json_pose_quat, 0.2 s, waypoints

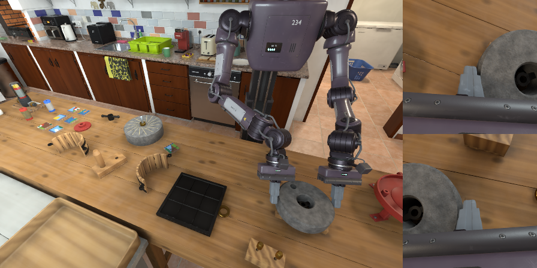R 646 -48 63, 55 2 -84, 3 -100 0, 0. L 640 154 63, 54 2 -84, 4 -100 0, 0. Base. Camera 1034 -245 636, -78 -9 -62, -11 99 -1
{"right": {"position": [0.646, -0.048, 0.063], "rotation": [0.003, -0.958, -0.016, -0.287], "gripper": 0.000}, "left": {"position": [0.640, 0.154, 0.063], "rotation": [0.003, -0.959, -0.018, -0.282], "gripper": 0.000}, "base": [0.000, 0.000, 0.000]}

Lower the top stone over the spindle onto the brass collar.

{"right": {"position": [0.646, -0.038, 0.062]}, "left": {"position": [0.641, 0.144, 0.063]}}
